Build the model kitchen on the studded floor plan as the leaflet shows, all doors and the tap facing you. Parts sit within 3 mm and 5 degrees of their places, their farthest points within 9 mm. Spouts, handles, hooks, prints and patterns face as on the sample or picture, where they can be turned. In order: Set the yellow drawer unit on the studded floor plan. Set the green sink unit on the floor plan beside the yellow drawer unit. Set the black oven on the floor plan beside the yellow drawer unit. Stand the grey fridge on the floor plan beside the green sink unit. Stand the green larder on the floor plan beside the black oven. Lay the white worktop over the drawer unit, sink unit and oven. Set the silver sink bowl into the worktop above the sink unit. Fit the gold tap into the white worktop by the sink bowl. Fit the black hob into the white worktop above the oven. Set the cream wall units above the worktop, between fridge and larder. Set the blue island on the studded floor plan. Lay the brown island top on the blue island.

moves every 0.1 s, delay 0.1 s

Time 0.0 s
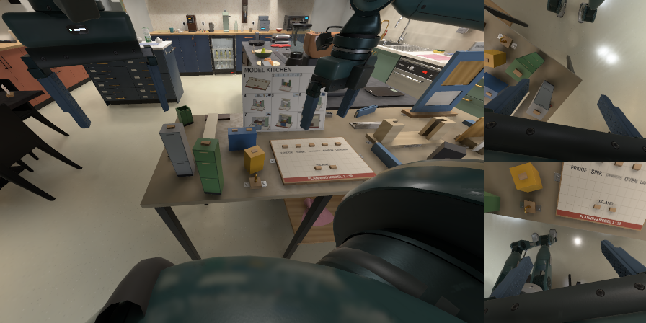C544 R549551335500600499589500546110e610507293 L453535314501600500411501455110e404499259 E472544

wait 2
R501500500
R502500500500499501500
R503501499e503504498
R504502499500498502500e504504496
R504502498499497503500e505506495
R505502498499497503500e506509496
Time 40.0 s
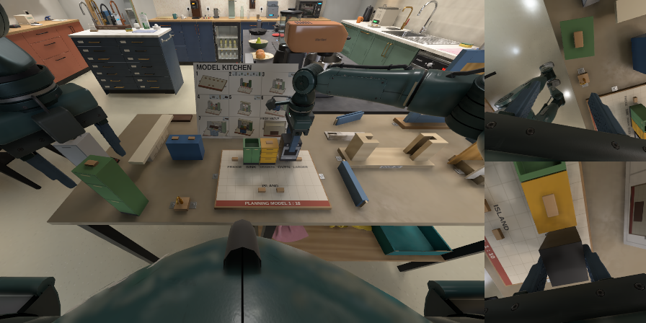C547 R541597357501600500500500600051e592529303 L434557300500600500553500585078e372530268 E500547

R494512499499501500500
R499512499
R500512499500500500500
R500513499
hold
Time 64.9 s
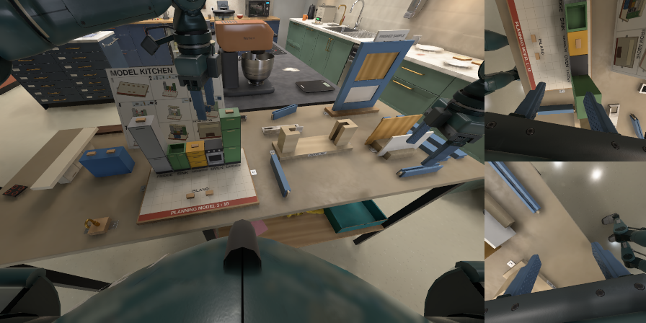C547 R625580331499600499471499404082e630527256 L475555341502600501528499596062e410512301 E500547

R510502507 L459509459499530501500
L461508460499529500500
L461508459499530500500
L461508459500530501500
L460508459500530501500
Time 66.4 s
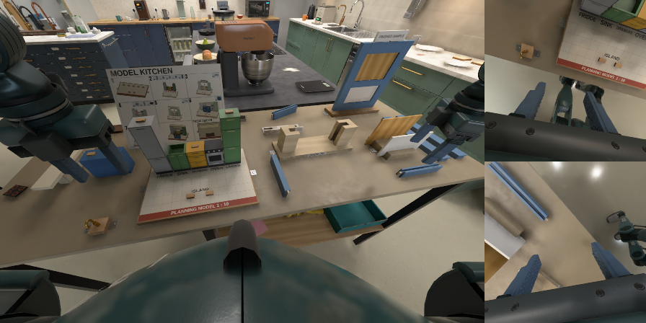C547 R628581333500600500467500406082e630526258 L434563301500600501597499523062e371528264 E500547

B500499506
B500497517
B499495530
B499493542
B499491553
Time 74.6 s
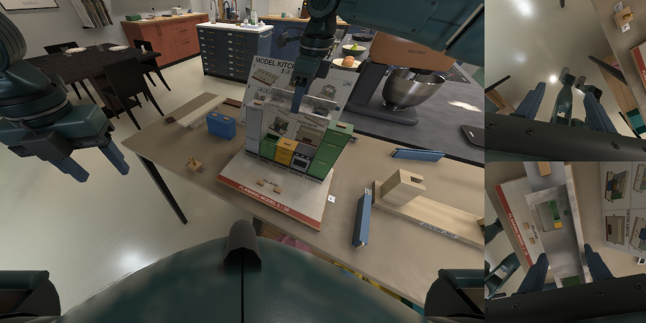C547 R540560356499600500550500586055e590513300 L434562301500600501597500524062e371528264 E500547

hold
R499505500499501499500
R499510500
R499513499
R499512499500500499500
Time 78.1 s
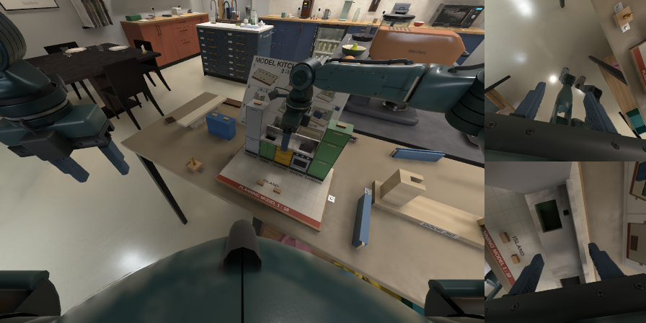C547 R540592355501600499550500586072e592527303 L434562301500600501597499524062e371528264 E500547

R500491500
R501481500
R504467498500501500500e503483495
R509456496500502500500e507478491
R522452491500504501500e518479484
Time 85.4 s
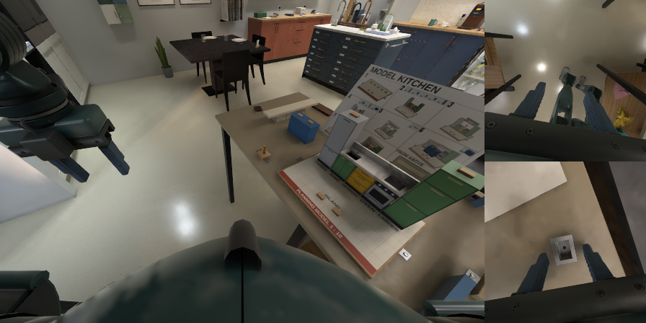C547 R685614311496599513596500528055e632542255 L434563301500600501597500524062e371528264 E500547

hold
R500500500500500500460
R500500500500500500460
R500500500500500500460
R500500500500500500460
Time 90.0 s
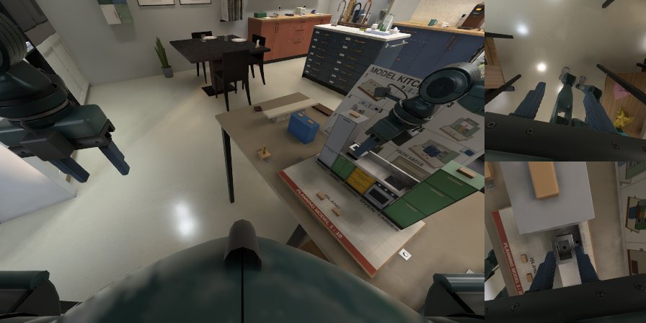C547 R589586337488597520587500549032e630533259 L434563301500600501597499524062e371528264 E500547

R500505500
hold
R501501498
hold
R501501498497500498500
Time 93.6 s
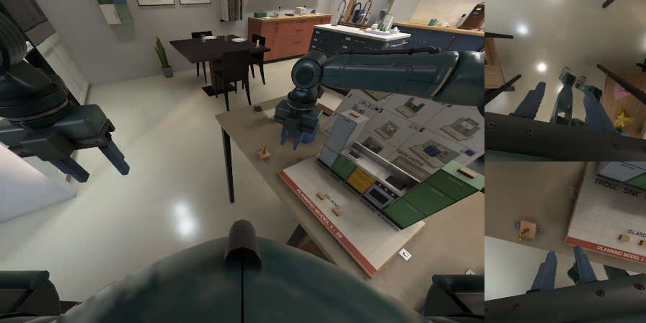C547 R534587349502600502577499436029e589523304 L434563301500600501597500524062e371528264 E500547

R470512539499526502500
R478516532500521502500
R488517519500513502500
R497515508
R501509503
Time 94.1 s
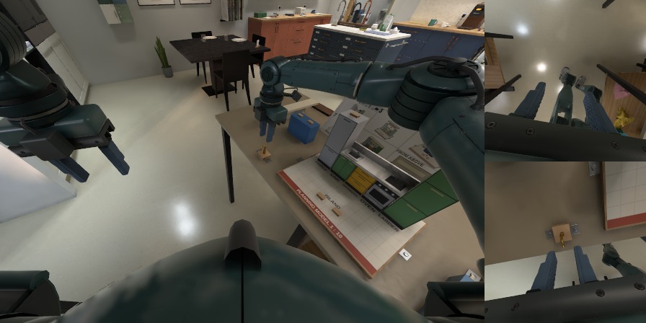C547 R521595364500600499549499413029e573530310 L434563301500600501597500524062e371528264 E500547

hold
hold
hold
R501504501
R502509502e499500500
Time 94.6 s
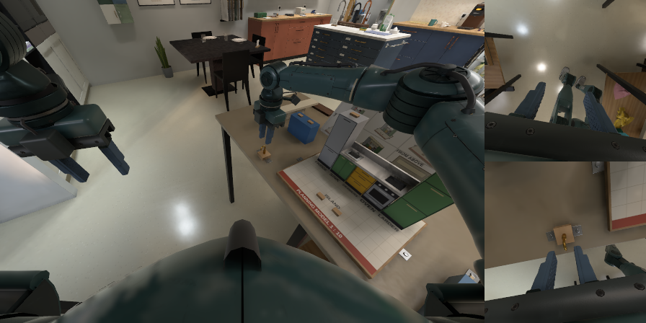C547 R522597365499600500549500413029e573531310 L434563301500600501597499524062e371528264 E500547

R503517502501500499500e499506501
R503521502e499509501
R502521501
R501514501
hold
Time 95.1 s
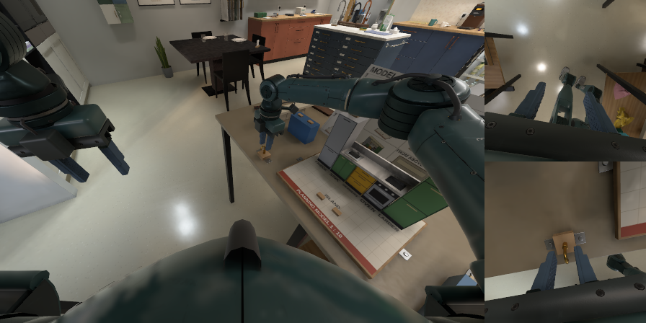C547 R523606366500600500549500413029e572535311 L434563301500600501597500524062e371528264 E500547

R500502500
hold
hold
R500500500500500500471
hold
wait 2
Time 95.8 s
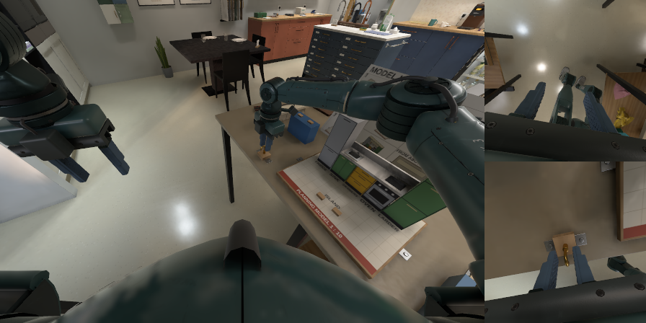C547 R523606366500600500549500413015e572535311 L434563301500600501597499524062e371528264 E500547

hold
hold
R500499500
R500492499
R500483499
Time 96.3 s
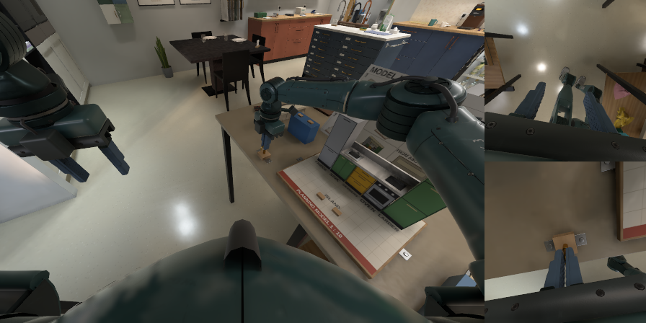C547 R523605365500600500549500413004e572534311 L434563301500600501597500524062e371528264 E500547

R500473500
R503466499
R513463495
R526462491e526477490
R537461487e535476485
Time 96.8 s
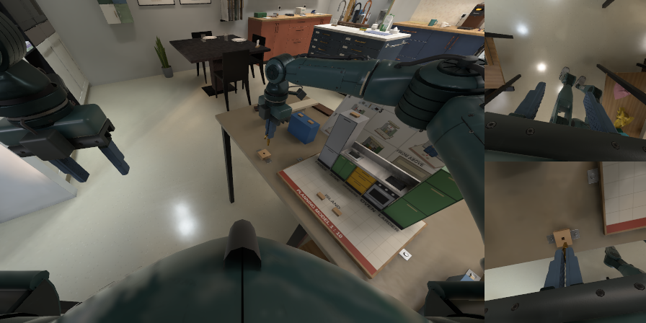C547 R528588364500600501549501413004e579525308 L434563301500600501597499524062e371528264 E500547

R543460484e539478481
R546459483e540481477
R547459483e537483475
R548459482
R548459482
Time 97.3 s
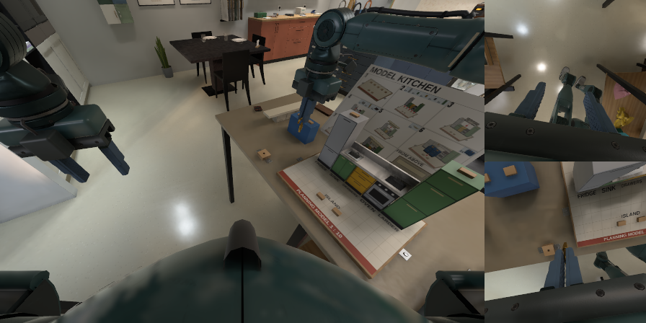C547 R553566355500600501549501413004e600515295 L434563301500600501597499524062e371528264 E500547

R548460482
R550462482
R553472481e527495471
R556486480499501500500e528501469
R554509480
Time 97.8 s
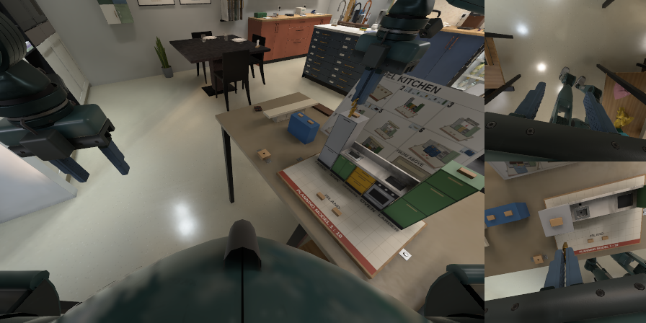C547 R580550344500600500548500412004e615513280 L434563301500600501597499524062e371528264 E500547

R546531484
R529547490
R512549497500500499500
R502538500
R500525500
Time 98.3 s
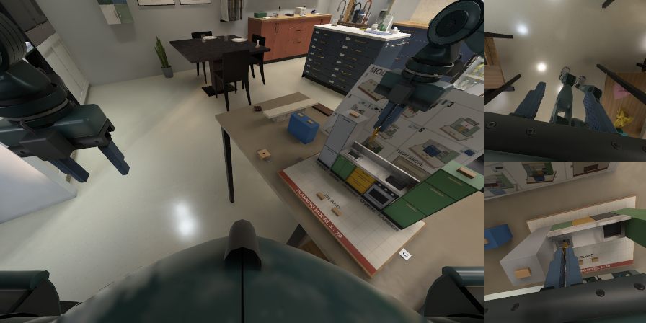C547 R593570339501600500548499412004e624524271 L434563301500600501597499524062e371528264 E500547

R500512500
hold
hold
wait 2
R499507503e498498503
R498515506500499500500
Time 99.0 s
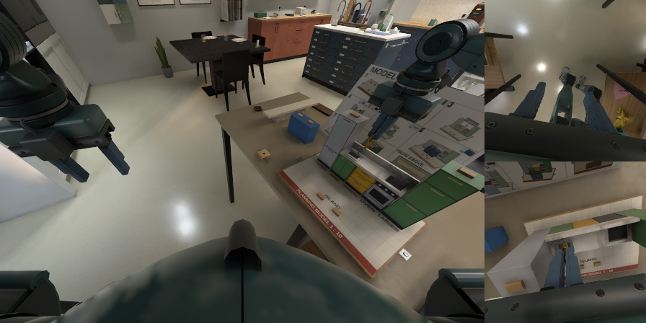C547 R593573340500600500548500412004e624524272 L434563301500600501597499524062e371528264 E500547

R498516506
R499515504
R500513502501500500500
R500512500
R500511500
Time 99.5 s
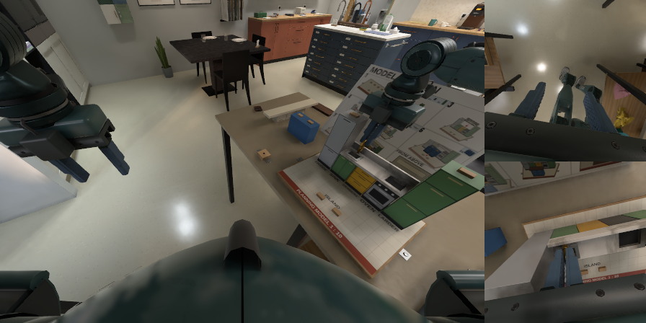C547 R592581342501600501549500413004e624526273 L434563301500600501597499524062e371528264 E500547

R500511500
R500509500
hold
hold
hold
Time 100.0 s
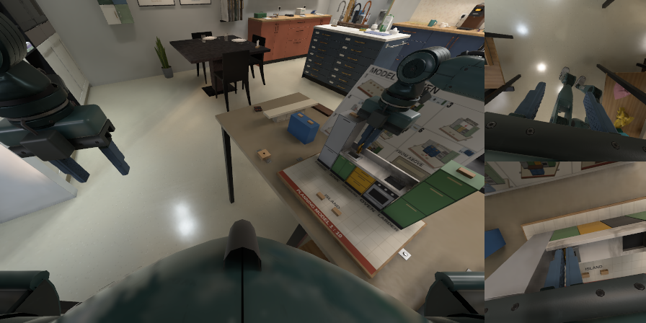C547 R593583342501600501549501413004e624527273 L434563301500600501597499524062e371528264 E500547

R500504500 L495501505500498500500
R500502500500500500511 L488503510499495500500
R500501500 L477506517499490500500
R500500500 L467508524498485499500
R500491499 L456510527498481499500
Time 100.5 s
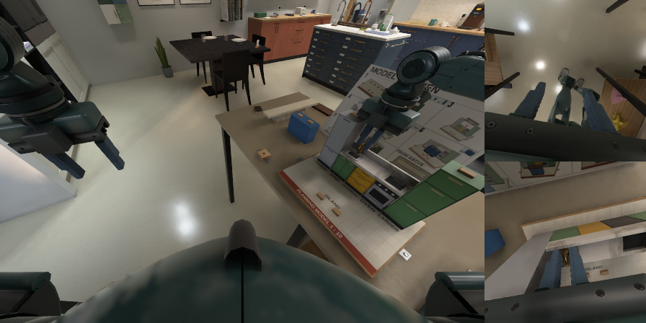C547 R592583342501600501549500413015e624527273 L425565308501600499593499537062e369531261 E500547

R499480499 L451512527498480500500
R499465500 L448513525498479500500
R499453498e496482500 L446513523498478499500
R494451490 L445513518499477499500
R487458478 L445513512499477499500
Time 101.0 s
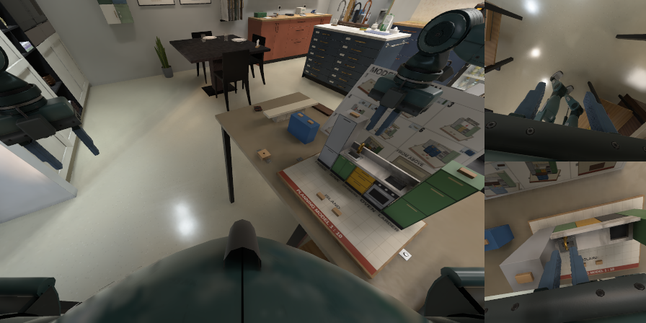C547 R591564340501600501549501413015e623521272 L398571321505600496572500570062e367535255 E500547

R477476463 L444514506499477499500
R470496451 L443513501499477499500
R467506445499500501500 L443513495499477498500
R467508444e509504481 L444512491499478498500
R468509447e506501485 L444513486500478499500
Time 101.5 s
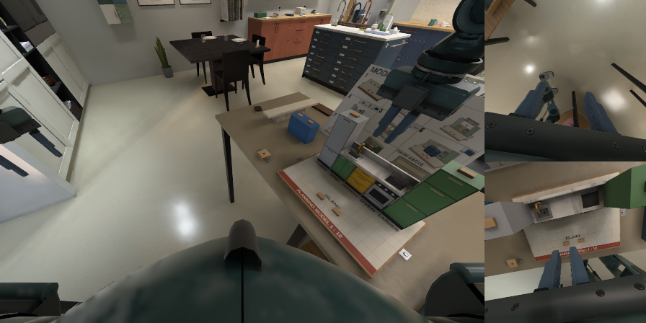C547 R576560315501600501549501413015e628522262 L368579321510599496537500593062e366537248 E500547

R471508453 L447512483500479499500
R479506466 L451511481500481498500
R487504478 L457509482500483499500
R494502490 L469507487500488500500
L482504492500493500500
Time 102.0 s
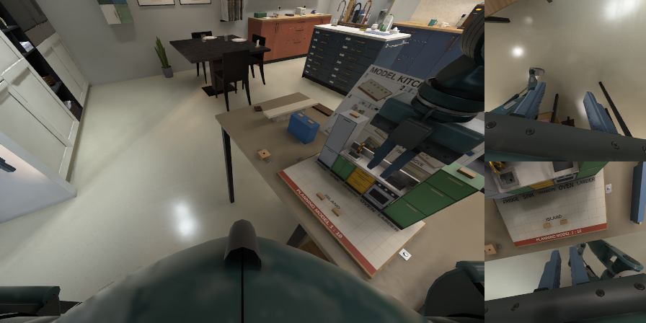C547 R567563299500600501549501413015e629522259 L344584312514599500505500600062e365538243 E500547

L492502496
R500500500499500500500 L497500499500499500500
hold
hold
L501500500
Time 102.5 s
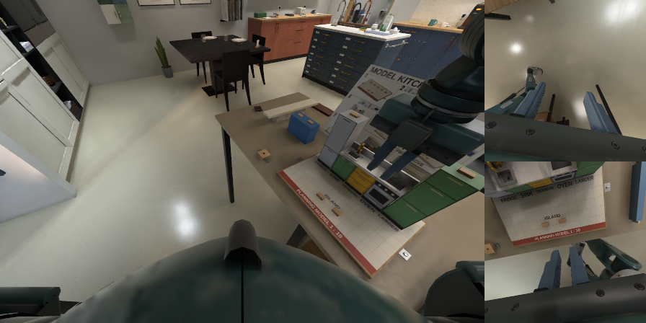C547 R567563299500600500549500413015e629522259 L341585311514599500502500600062e365538243 E500547

hold
B500501498
B501502493
B502505486
B504508479
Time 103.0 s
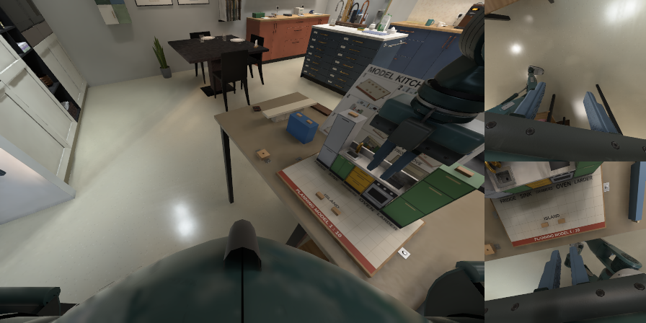C547 R567563299500600500549500413015e629522259 L341585311514599500502500600062e365538243 E500547

B505511471
B506513464
B507516457
B508518451
B509520445
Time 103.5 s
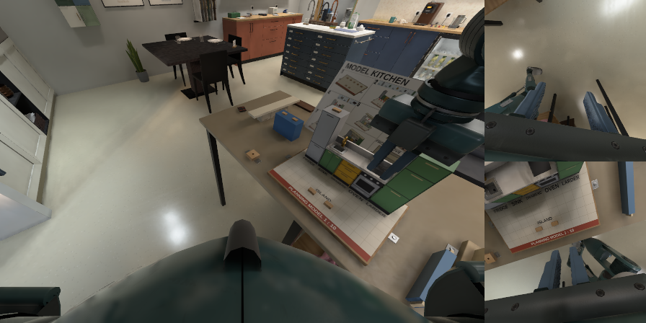C547 R567563299500600500549500413015e629522259 L341585311514599500502500600062e365538243 E500547

B510522439
B512524433
B513525429
B513527425
B513528422
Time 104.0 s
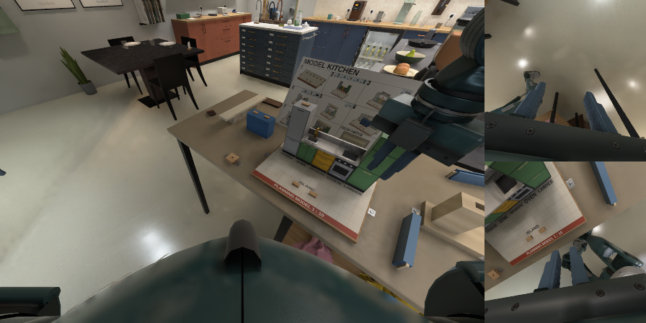C547 R567563299500600500549500413015e629522259 L341585311514599500502500600062e365538242 E500547

R500500500 B514529418
B515529418
B515530416
B515531415
B515531415
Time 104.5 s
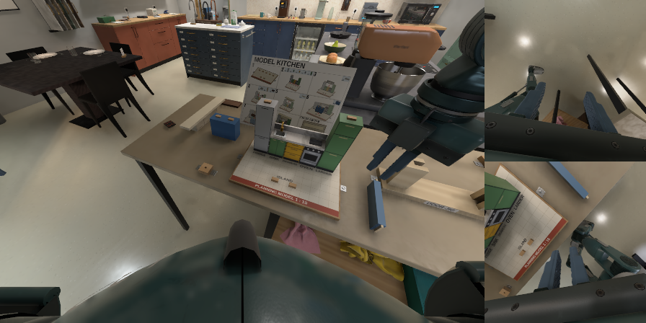C547 R567563299500600500549500413015e629522259 L341585311514599500502500600062e365538243 E500547

B515530415
B515529417
B515529418
L500500500 B514529420
B513527424
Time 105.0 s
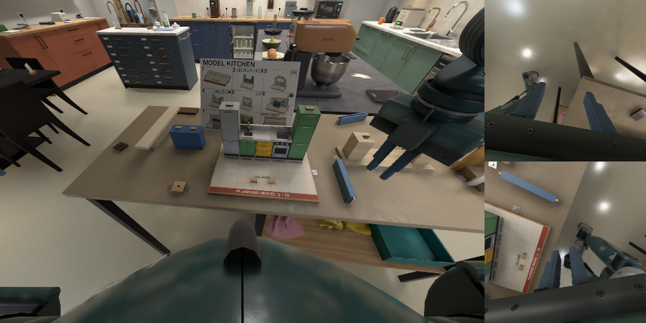C547 R567563299500600500549500413015e629522259 L341585311514599500502500600062e365538243 E500547

B513526427
B512525432
B511523437
B509520443
B509519447
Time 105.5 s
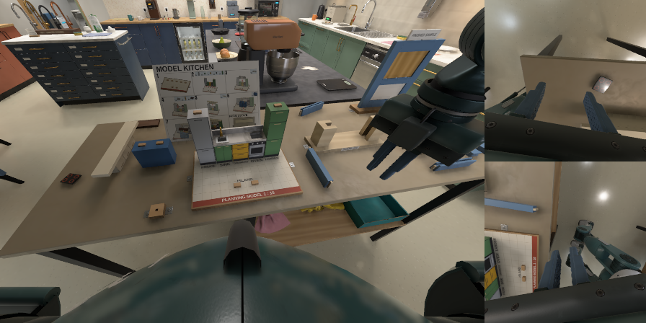C547 R567563299500600500549500413015e629522259 L341585311514599500502500600062e365538243 E500547

B507517455
B507514461
B505511468
B504509475
B502507482
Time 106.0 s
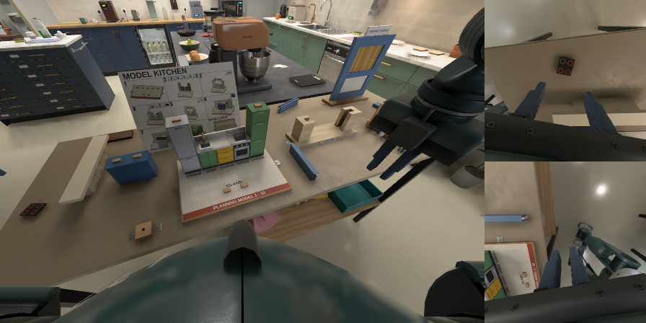C547 R567563299500600500549500413015e629522259 L341585311514599500502500600062e365538243 E500547

B502504490
hold
hold
hold
hold
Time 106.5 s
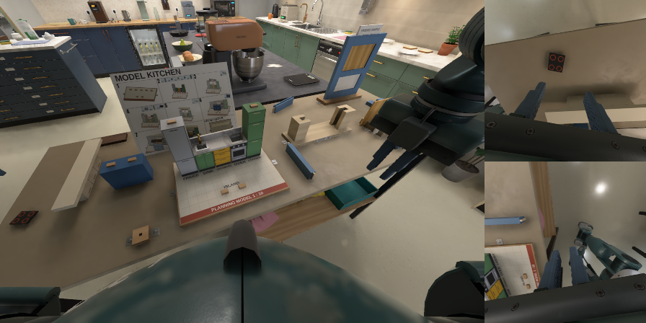C547 R567563299500600500549500413015e629522259 L341585311514599500502500600062e365538243 E500547

hold
hold
L500505498
L499513495
L498525491500499500500
L497535488500498500500
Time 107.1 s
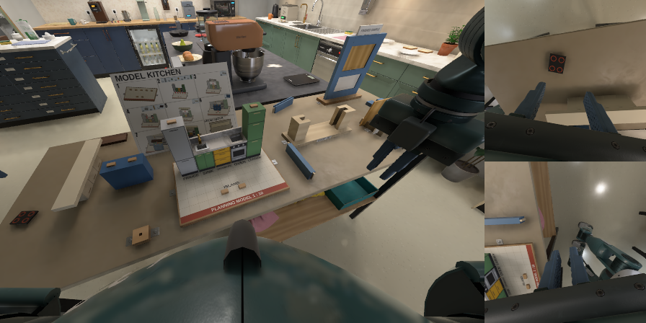C547 R567563299500600500549500413015e629522259 L341588310514599500502500600062e365538240 E500547

L497540487
L497539489500499500500
L498530493
L499518498
L500509500
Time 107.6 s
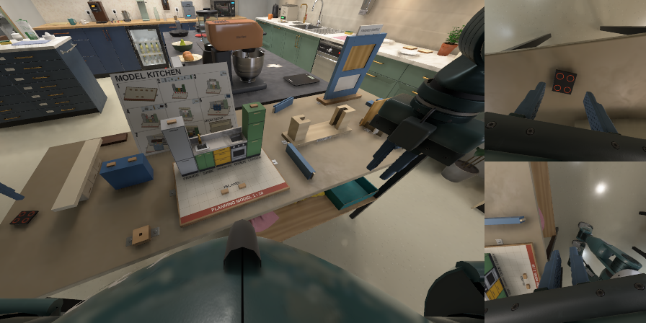C547 R567563299500600500549500413015e629522259 L340607305514599500500500600062e365539238 E500547

hold
hold
L500499500
L500500500
L501507499
L501515498500499500500
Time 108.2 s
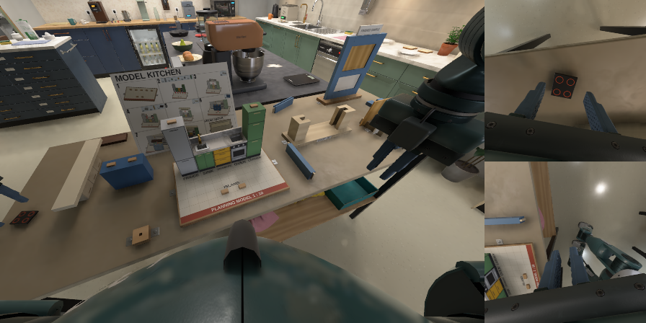C547 R567563299500600500549500413015e629522259 L340609305514599500499500600062e365539238 E500547

L501518499
L500515500
L500509500
hold
hold
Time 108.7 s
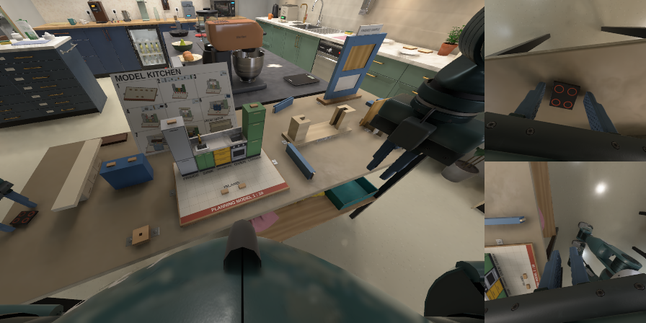C547 R567563299500600500549500413015e629522259 L340616304514599500499500600062e365540239 E500547

hold
L500499500500500500460
L500500500500500500460
L500500500500500500460
L500500500500500500460
L500500500500500500460
L500500500500500500490
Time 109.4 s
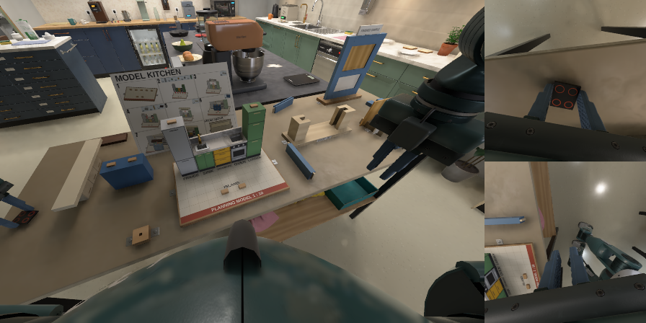C547 R567563299500600500549500413015e629522259 L340615304514599500499500600039e365540239 E500547

L500496500500500500490
L500489500500500500490
L502476501
L506462503
L519457507500499500500
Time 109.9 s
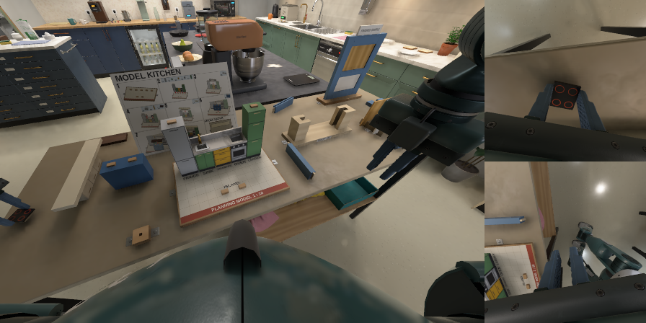C547 R567563299500600500549500413015e629522259 L341608304514599500499500600039e365539236 E500547

L537462513500497500500
L550468518500497500500
L555473520500497499500
L557474521500496499500
L556475520499496499500
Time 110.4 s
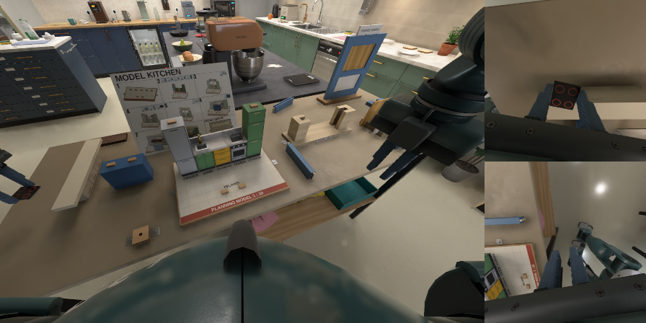C547 R567563299500600500549500413015e629522259 L363590312514599501494500600039e365538237 E500547

L557475520500496500500
L556475521500496500500
L556475521500496499500
Re500500500 L556475521500497499500e506493535
L556475520500497500500
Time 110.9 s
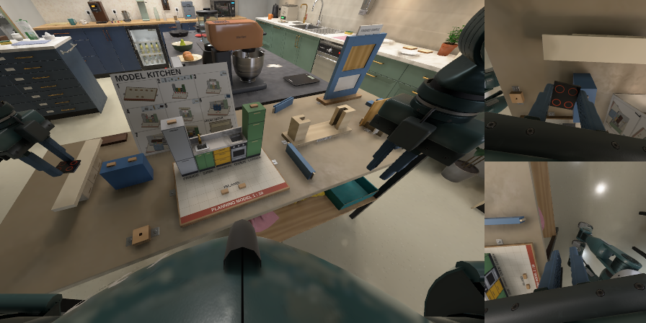C547 R567563299500600500549500413015e629522259 L393576322514599502487500599039e366537252 E500547

L556474520500496500500
L557475520500496499500
L555475521500496499500
L555474521501496500500e524484545
L555475520501496500500e527482542
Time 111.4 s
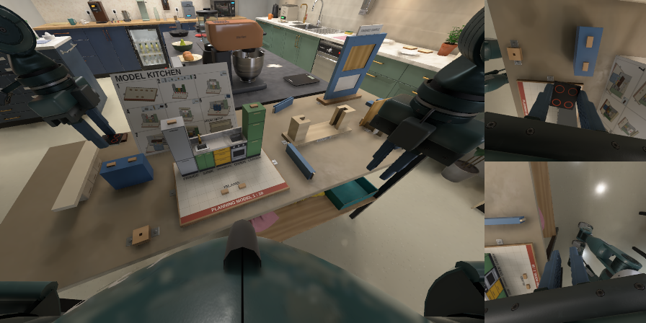C547 R567563299500600500549500413015e629522259 L424563333514599502480500598039e376531275 E500547

L557479520500496499500e531483541
L558486521500497499500e535485540
L560492522501497500500
L560497522501496500500
L561499522500496499500
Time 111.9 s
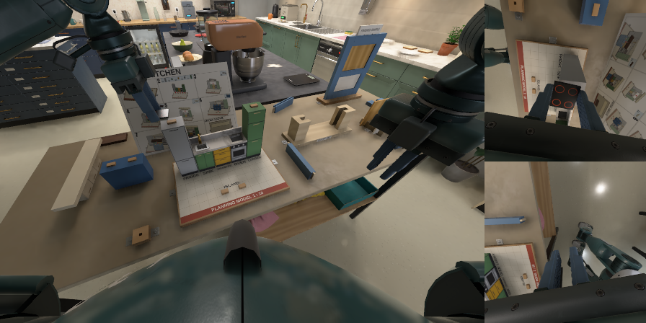C547 R567563299500600500549500413015e629522259 L455554343513599503474500597039e396523296 E500547

L561501523500496499500
L561502523501496500500e552492526
L561504522501496500500e555492522
L550515518501497500500
L532536512501498500500
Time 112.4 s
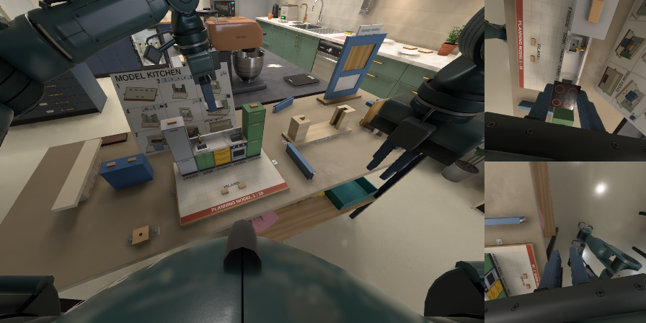C547 R567563299500600500549500413015e629522259 L488556354513599504467501594039e423521309 E500547

L514551506
L504555503
L500547501e494521501
L499532500
L499517499
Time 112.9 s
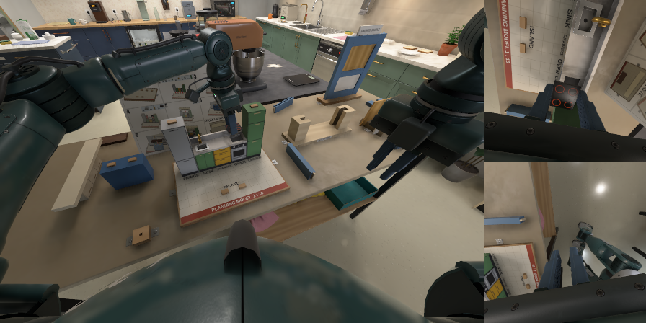C547 R567563299500600500549500413015e629522259 L494580357513599505465500594039e424532311 E500547

L500506499
hold
L500500500
hold
L501503502500499499500
L504509506499499499500
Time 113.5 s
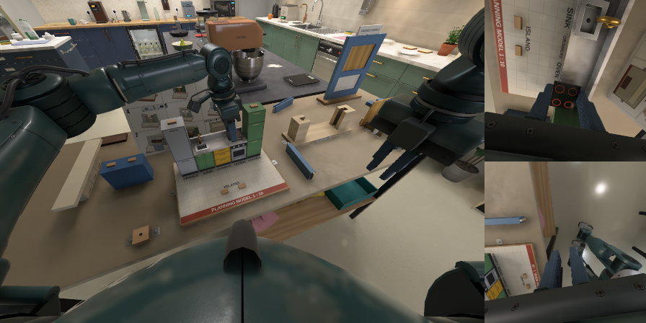C547 R567563299500600500549500413015e629522259 L494583357513599505465500594039e424534311 E500547

L506513507499499499500
L505513506
L502509503
hold
L500501500500500500510
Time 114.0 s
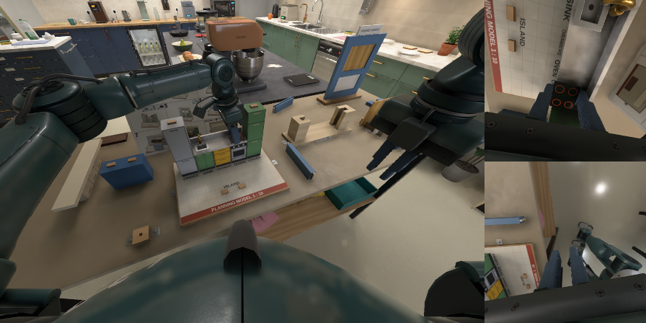C547 R567563299500600500549500413015e629522259 L496588359514599504464501593039e427536312 E500547

L500501500500500500505
hold
hold
L500496500
L500491500
L500490500
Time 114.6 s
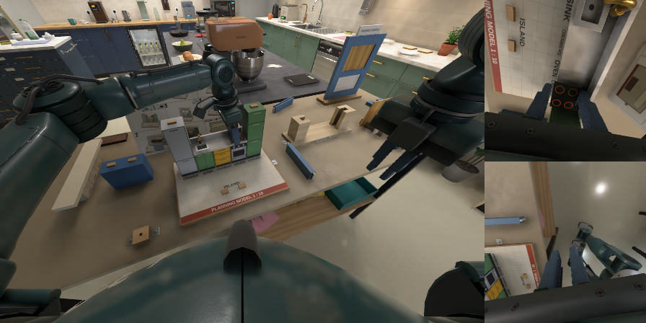C547 R567563299500600500549500413015e629522259 L496588359514599504464501593044e427536312 E500547

L500493500
L500497500499500500460
L500499501499500500460
L500500501500500500460
L499501502500500500467
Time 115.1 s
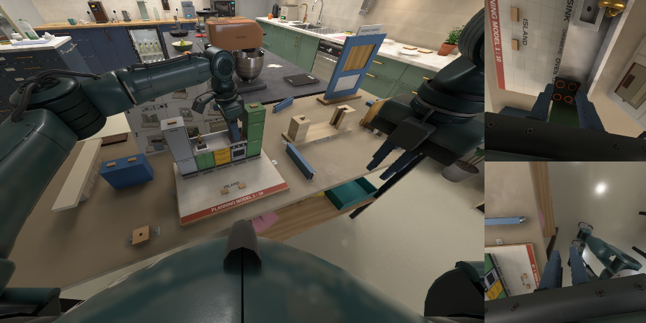C547 R567563299500600500549500413015e629522259 L496585359514599503464502593029e427535312 E500547

L498502502
L498503502
L499504502
L499506501
L501506500
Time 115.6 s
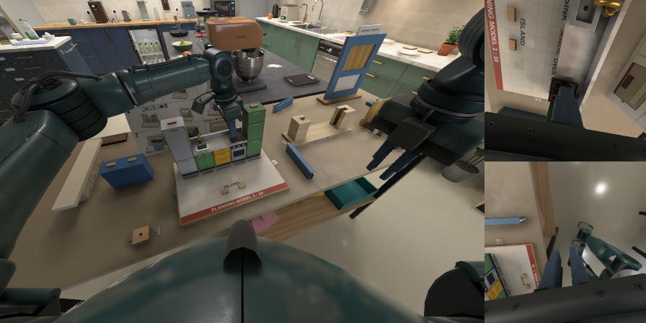C547 R567563299500600500549500413015e629522259 L495586360514599503464502593000e427536312 E500547

L502504501
L503504501
L504504502
L503505503
L500504504
